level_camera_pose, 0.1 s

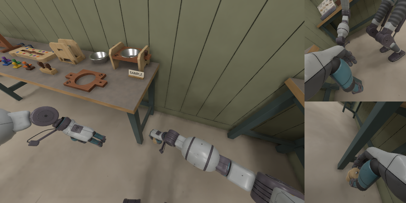R 29 868 306, 0 100 1, -71 -1 70, 36, tips 22 29 153, 33 86 155, 9 86 155. L -339 590 195, -1 100 0, -100 -1 8, 79, tips 21 -8 154, 33 -107 155, 9 -108 155. Base. Head 5 50. Camera 1231, 0 77 64, 100 0 0
R507717327500600501429499570036t500500500i500500500m500500500 L415647299499600500400499508079t500500500i500500500m500500500 B500500500 E500500

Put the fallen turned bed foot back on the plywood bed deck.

R507712327500600501429499570021t503535488i498481494m500481493 L415642299499600500400499508079
